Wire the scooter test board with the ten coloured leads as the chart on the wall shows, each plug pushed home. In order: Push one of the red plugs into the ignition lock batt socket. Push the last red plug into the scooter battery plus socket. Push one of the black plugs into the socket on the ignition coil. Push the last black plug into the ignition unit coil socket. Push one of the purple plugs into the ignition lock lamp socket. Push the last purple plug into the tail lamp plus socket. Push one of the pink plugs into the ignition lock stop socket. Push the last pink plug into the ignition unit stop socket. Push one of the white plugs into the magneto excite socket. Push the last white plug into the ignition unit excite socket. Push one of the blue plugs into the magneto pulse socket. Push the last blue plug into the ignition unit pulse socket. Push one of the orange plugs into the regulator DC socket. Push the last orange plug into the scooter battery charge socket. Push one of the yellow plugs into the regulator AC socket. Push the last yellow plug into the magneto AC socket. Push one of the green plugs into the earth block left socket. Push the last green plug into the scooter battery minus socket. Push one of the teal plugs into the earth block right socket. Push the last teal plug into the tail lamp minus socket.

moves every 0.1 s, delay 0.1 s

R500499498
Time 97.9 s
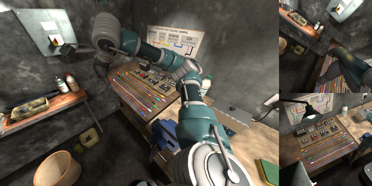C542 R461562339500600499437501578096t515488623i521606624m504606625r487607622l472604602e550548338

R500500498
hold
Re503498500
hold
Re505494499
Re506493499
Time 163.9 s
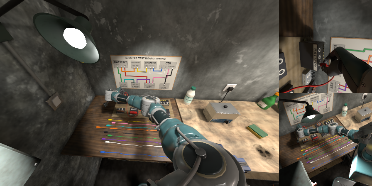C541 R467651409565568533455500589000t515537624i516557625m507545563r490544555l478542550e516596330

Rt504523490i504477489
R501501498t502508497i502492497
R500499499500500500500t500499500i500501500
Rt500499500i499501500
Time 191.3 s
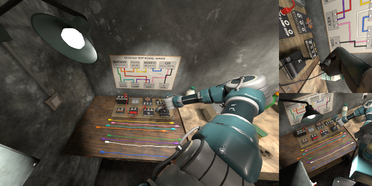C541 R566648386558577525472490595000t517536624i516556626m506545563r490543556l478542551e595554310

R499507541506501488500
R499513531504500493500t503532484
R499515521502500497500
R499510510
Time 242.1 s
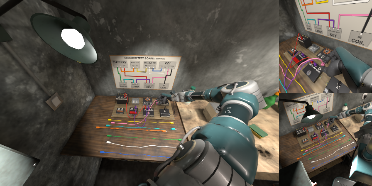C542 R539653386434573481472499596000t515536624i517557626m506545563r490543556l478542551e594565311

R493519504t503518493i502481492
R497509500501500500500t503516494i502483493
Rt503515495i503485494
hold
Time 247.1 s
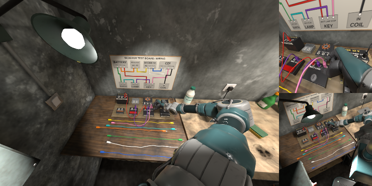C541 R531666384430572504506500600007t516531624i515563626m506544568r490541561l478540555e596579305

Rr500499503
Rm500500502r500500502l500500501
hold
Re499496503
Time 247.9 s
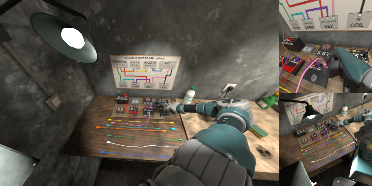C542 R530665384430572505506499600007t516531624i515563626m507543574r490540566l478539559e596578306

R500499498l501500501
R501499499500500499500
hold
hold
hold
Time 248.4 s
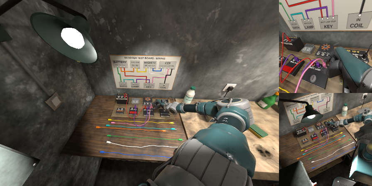C542 R531666385431572504506499600007t516531624i515563626m507543574r490540566l479539560e596577306

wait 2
R499499497t500504501i501493500
hold
Rt500505500i501493499
Rt500507497i501492497
Rt501521492i503479491m500500498r500500498l500500498
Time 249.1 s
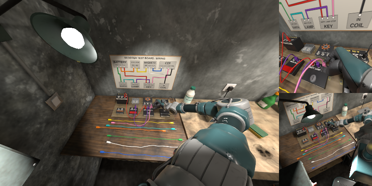C542 R531666385431572504506499600003t516533625i516558626m507543574r490540566l479539560e596577306

Rt503533485i506469484m500500497r500500497
Rt504536482i507466481m500500497l501500497
Rt505535482m500500497r500500497
Rm500500497r499500497l501500497
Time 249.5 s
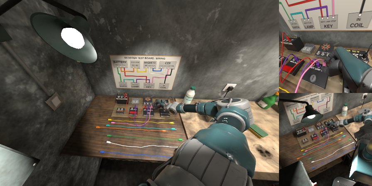C542 R531666385431572504506499600000t515536624i516556625m507543571r491540563l479539557e596578306

R499498497m500500497
Rt505534483m500500497r500500497l500500498
R499501496m500500497l500500498
R499504495500501500500
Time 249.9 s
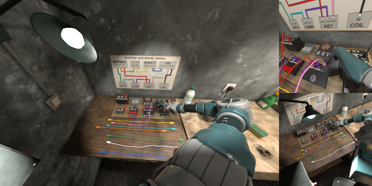C542 R531666385431572504506499600000t515536624i516556625m507543567r490540560l479539554e596578306

R499507494500501500500m500500497r500501498l500501498
R499510494
R499512494
R499514493m500501499r499501499l500501499
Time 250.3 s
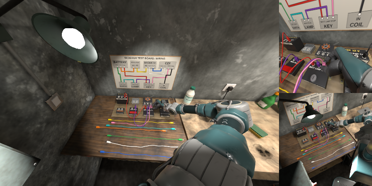C541 R530667385430571506507498600000t517536624i517556625m507544564r491541558l479540552e596580306

R499514493
hold
Ri507465480r500501499l500501499
hold
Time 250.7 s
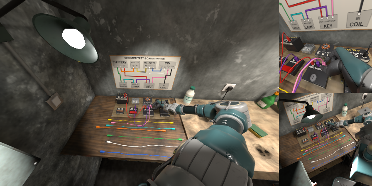C541 R530667386430571506507498600000t518537624i517557626m507544563r490542557l478541551e595581306

R500513493
R501514493
R502514493
R502514492
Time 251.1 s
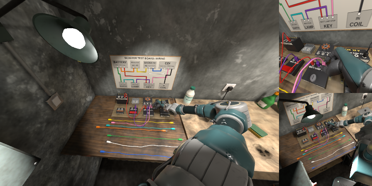C541 R530667386429571506506497600000t519536624i516557625m507544563r490542556l478542551e596581306

R502513492
hold
R500513492
hold
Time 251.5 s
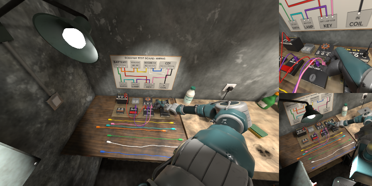C541 R531668385430571506507498600000t519537624i516557625m507544563r490542556l478542551e596581306

hold
hold
R500509492
R500508492t500526489i505473487
R500503494499500500500t500509497i502490497
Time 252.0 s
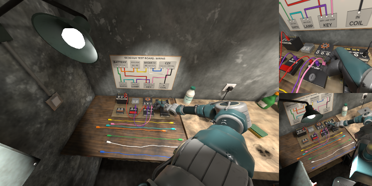C541 R531668385430571506507498600000t519537624i516557626m507544563r490542556l478542551e596581306

R500496496500501500500t500499500i500501500
R505488497t500499500
R510479496500500500500t500499500i499501500
R508467495501496500500t500498499i499501499
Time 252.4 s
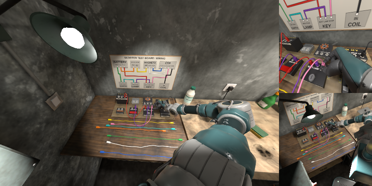C542 R534664384430571507507498600002t519535624i516559626m507545563r490542556l478542551e597575305

R499461492500491500500t500498500m500500501
R480466488500486499500t498499500m500498504r500498503l500499501
R464477484499484499500i500501500m500499507r500498506l501498505
R465487484499486500500t497500500m500500505l500498504
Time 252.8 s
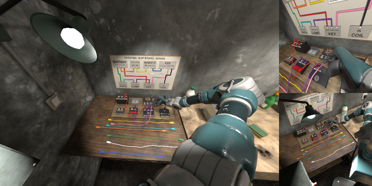C542 R527651381430572494490498599004t517533624i515561625m507543567r490541559l478541553e593558313

R474494486500490500500m500500503l501499506
R480498488500493500500m499500502r500500502
R482498490500494500500m499500502r500500502l501499504
R478497490500493499500m500500502r500500502l500500502
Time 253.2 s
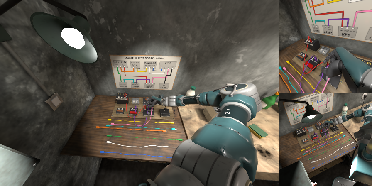C542 R517650376431571486478498598004t515533624i516561625m506543571r490540563l479539559e595565310

R471499487500493499500m500500502r500500502l500500501
R465500484500493499500m500500502r500500502
R465500484500494499500m500500502
R469499487500496499500
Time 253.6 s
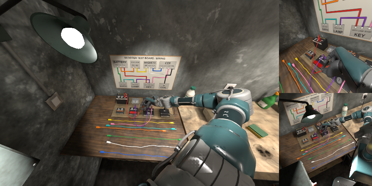C542 R503650371434572479468499595004t515533624i516561625m506543573r490540566l479539560e593570312

R471501487500497500500m500501501
R471501488
R472503488500500499500
R474503489500502499500
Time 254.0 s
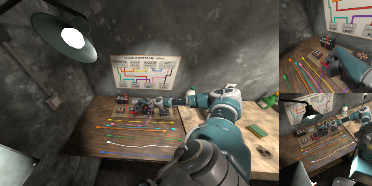C542 R491651366435572477465499594004t515533624i516561625m506544574r490540566l479539560e588571316

R473504489
R471507487500503500500e483505513
R466513484500506499500e480515512
R460521480500510499500
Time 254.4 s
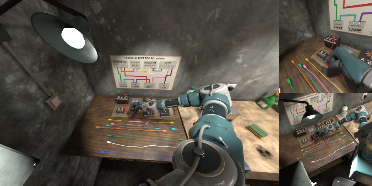C542 R479655361434573480471499596004t515533624i516561625m506544574r490540566l479539560e581573322

R457525479500513499500
R458527479500515499500
R461524482500516499500
R466522483500516499500e461532506
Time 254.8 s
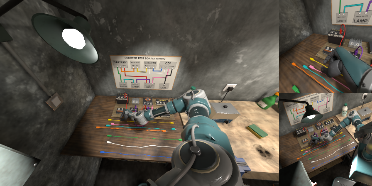C542 R463665354433573492488500599004t515533624i516561625m506544574r490540566l479539560e570584326

R472518486501513499500e467529501
R478513489501509500500e477526496
R488507493500505500500e489515496
Re497505498
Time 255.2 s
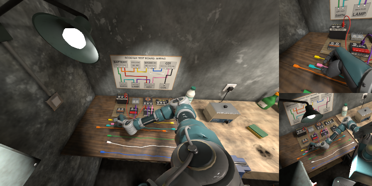C542 R452672350433574503505500600004t515533624i516561625m506544574r490540566l479539560e556598327

hold
hold
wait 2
R500500500
R500501501
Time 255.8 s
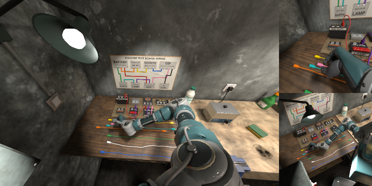C542 R452672350433574503505500600004t515533624i516561625m506544574r490540566l479539560e556598327

hold
hold
hold
R496504501
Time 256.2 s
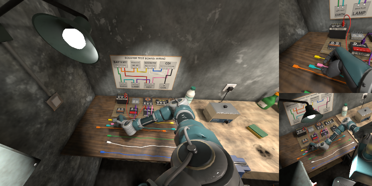C542 R452672351433574503505500600004t515533624i516561625m506544574r490540566l479539560e556598326

R492509504500499499500
R493512504
R496511501
R496507499501500500500e498510495
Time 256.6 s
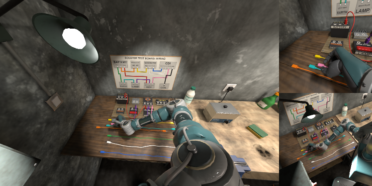C542 R450676352433575503504500600004t515533624i516561625m506544574r490540566l479539560e553600326

R494501499e498509495
R493499499e496506498
R492500499t500499501
R497501499
